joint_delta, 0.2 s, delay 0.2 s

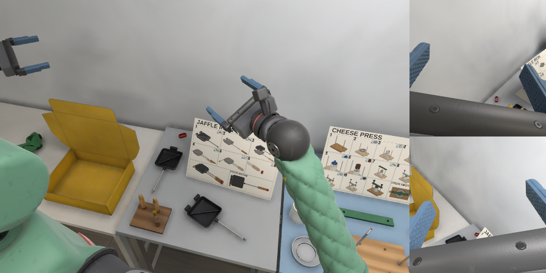R joints 41 53 -4 138 -87 53 -19, 582 -188 691, 48 87 -8, 81 -41 42, 110. L joints 6 52 44 136 -91 65 -22, 552 497 657, 87 -49 -7, -48 -79 -38, 110. Torso joints 843. Base. Camera 47 -405 1136, 61 33 -72, 47 -89 -1

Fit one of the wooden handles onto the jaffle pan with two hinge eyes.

R505497491496495501501500 L500500496495499498496500 B501503501
